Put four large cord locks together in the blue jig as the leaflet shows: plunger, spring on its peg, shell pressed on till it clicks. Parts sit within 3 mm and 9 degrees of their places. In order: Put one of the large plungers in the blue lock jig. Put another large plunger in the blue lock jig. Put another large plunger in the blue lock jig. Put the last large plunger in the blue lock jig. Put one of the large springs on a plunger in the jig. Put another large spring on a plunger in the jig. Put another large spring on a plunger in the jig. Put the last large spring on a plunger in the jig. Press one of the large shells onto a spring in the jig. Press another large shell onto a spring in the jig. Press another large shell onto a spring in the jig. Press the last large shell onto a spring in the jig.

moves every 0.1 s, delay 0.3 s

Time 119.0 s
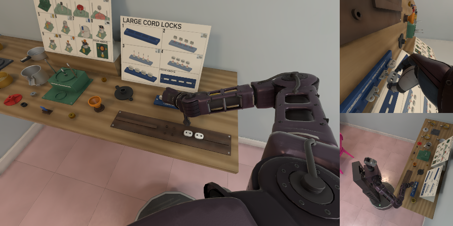C555 R504625361518564574403499524019t513517605i512561605m506537556r492534550l482534545e579569314 E478554

hold
hold
R499501498502500498500e497499502
R499503497504499496500
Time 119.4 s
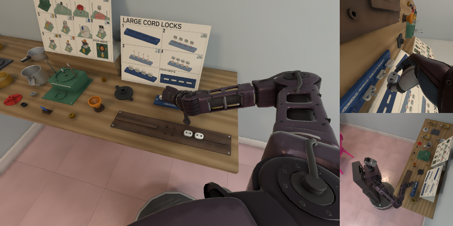C555 R504623361518564574403499524019t513517605i512561605m506537556r492534550l482534545e580568314 E478554

R498504498503499497500
R499505499
hold
hold
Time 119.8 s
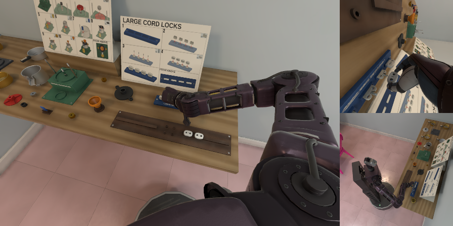C555 R504624361520562576403501524019t513517605i512561605m506537556r492534550l482534545e579568315 E478554

Rt499505499m500500501l500500501
hold
hold
R499501500499500500500
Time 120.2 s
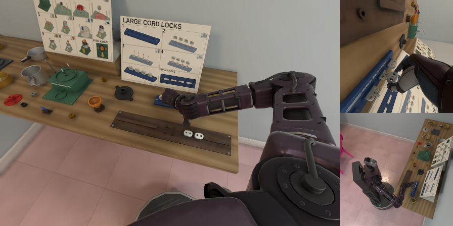C555 R504625361520561577403502524019t513517605i512561605m506537556r492534550l482534545e578569315 E478554

R500503501
R500504500499500500500
R500505500
R499505499
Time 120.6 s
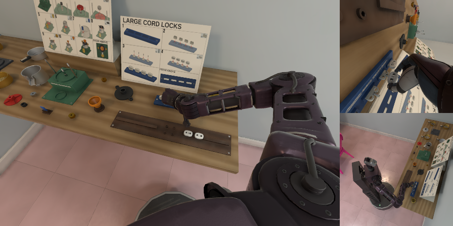C555 R504625361520562576403502524019t512517604i512561605m506537557r492534550l482534546e578569315 E478554

R499506499
R499506499
R499505499
R500504499
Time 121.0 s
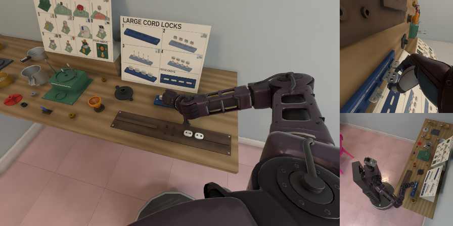C555 R504627361520562576403502524019t512517604i512561605m506537557r492534550l482534546e578570315 E478554

R500503500t501506499i501495499m500500499l501500499
hold
R499502499i501494499
Rt502507499i501493499m500500499r500501499
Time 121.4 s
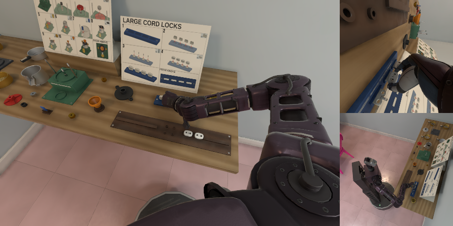C555 R504630361520562576403502524019t512517604i512561605m506537557r492534550l482534546e577571315 E478554

Rt502509499i501492499m500501498l500500499
R499498500t502510498i502491498r500501498
R499496500t502511498i502490498m500501498l500500498
R500496500t502512498i502488498r500501498l500501499
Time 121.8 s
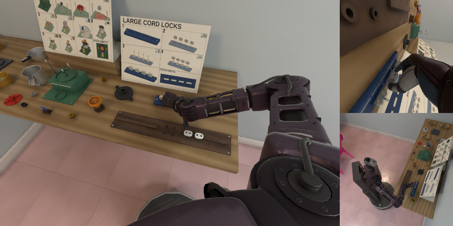C555 R504630361520562576403502524019t512517604i512561605m506537556r492535550l482534545e577571315 E478554

Rt501508499i501492499l500501499
R499499499t500505499i500496499
Ri500495499m500499501r500499501l500500501
Rm500499502
